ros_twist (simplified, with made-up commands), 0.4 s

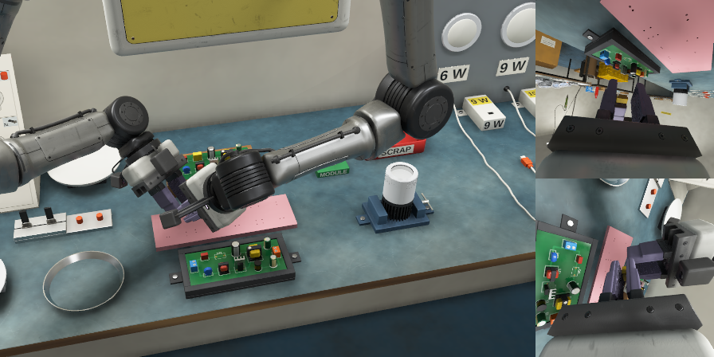R 32 65 941, 54 45 -71, 54 47 70, 9. L 69 82 926, -54 -46 -71, 64 -77 0, 25. Base. Camera -817 129 1703, 75 -17 -64, -23 -97 0

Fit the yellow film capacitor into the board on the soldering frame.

right_twist: {linear: {x: -0.027, y: -0.025, z: 0.014}, angular: {x: -0.04, y: 0.33, z: -0.20}}
right_gripper: {position: 0.000}
left_twist: {linear: {x: 0.111, y: 0.099, z: 0.020}, angular: {x: 0.24, y: -0.28, z: 0.00}}
left_gripper: {position: 0.040}
cmd_vel: {linear: {x: 0.000, y: 0.000}, angular: {z: 0.000}}
